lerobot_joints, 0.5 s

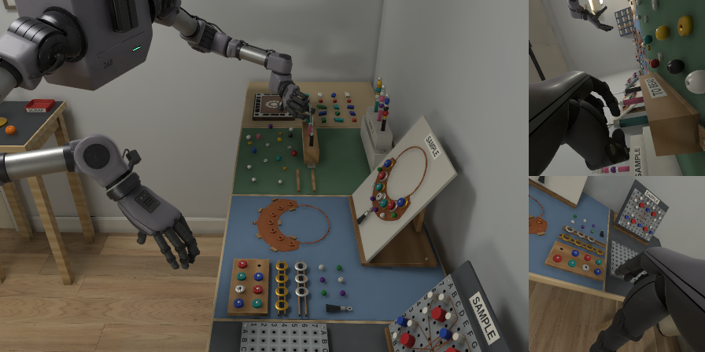R joints -17 70 133 38 -62 46, 430 -399 149, 0 0 -100, 100 0 0, 96, tips 15 -12 123, 26 105 124, 5 106 125, -16 106 122, -40 102 103. L joints -11 56 93 151 -46 -168, 489 371 87, 94 -21 -27, 13 95 -29, 9, tips 15 -30 108, 22 -63 109, 5 -44 74, -11 -40 66, -27 -38 59. Torso joints 560. Base. Camera 879 -974 777, -32 77 -55, 93 38 -1
{"right_j1.pos": -17.2, "right_j2.pos": 70.1, "right_j3.pos": 132.6, "right_j4.pos": 38.3, "right_j5.pos": -62.5, "right_j6.pos": 45.8, "right_grip.pos": 100, "right_thumb_x.pos": 15.0, "right_thumb_y.pos": -12.0, "right_thumb_z.pos": 123.1, "right_index_x.pos": 25.9, "right_index_y.pos": 105.4, "right_index_z.pos": 124.4, "right_middle_x.pos": 5.0, "right_middle_y.pos": 106.3, "right_middle_z.pos": 125.3, "right_ring_x.pos": -16.1, "right_ring_y.pos": 106.2, "right_ring_z.pos": 121.7, "right_little_x.pos": -39.7, "right_little_y.pos": 102.0, "right_little_z.pos": 103.2, "left_j1.pos": -11.1, "left_j2.pos": 55.7, "left_j3.pos": 92.6, "left_j4.pos": 151.1, "left_j5.pos": -45.8, "left_j6.pos": -167.6, "left_grip.pos": 9, "left_thumb_x.pos": 15.5, "left_thumb_y.pos": -29.8, "left_thumb_z.pos": 108.2, "left_index_x.pos": 22.4, "left_index_y.pos": -63.3, "left_index_z.pos": 109.2, "left_middle_x.pos": 5.0, "left_middle_y.pos": -43.6, "left_middle_z.pos": 73.9, "left_ring_x.pos": -11.3, "left_ring_y.pos": -39.8, "left_ring_z.pos": 65.5, "left_little_x.pos": -27.1, "left_little_y.pos": -37.7, "left_little_z.pos": 59.2, "t1.pos": 560.2, "forward.pos": 0.0, "left.pos": 0.0, "turn_left.pos": 0.0}

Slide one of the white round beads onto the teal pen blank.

{"right_j1.pos": -17.4, "right_j2.pos": 70.5, "right_j3.pos": 132.6, "right_j4.pos": 38.3, "right_j5.pos": -62.2, "right_j6.pos": 46.1, "right_grip.pos": 100, "right_thumb_x.pos": 15.0, "right_thumb_y.pos": -12.0, "right_thumb_z.pos": 123.1, "right_index_x.pos": 25.9, "right_index_y.pos": 105.4, "right_index_z.pos": 124.4, "right_middle_x.pos": 5.0, "right_middle_y.pos": 106.3, "right_middle_z.pos": 125.3, "right_ring_x.pos": -16.1, "right_ring_y.pos": 106.2, "right_ring_z.pos": 121.8, "right_little_x.pos": -39.7, "right_little_y.pos": 102.0, "right_little_z.pos": 103.2, "left_j1.pos": -15.5, "left_j2.pos": 60.2, "left_j3.pos": 94.4, "left_j4.pos": 159.3, "left_j5.pos": -44.6, "left_j6.pos": -173.1, "left_grip.pos": 9, "left_thumb_x.pos": 15.3, "left_thumb_y.pos": -29.5, "left_thumb_z.pos": 108.2, "left_index_x.pos": 22.1, "left_index_y.pos": -63.4, "left_index_z.pos": 109.2, "left_middle_x.pos": 5.0, "left_middle_y.pos": -43.6, "left_middle_z.pos": 74.0, "left_ring_x.pos": -11.4, "left_ring_y.pos": -39.8, "left_ring_z.pos": 65.7, "left_little_x.pos": -27.1, "left_little_y.pos": -37.7, "left_little_z.pos": 59.0, "t1.pos": 560.2, "forward.pos": -0.1, "left.pos": 0.0, "turn_left.pos": 0.0}
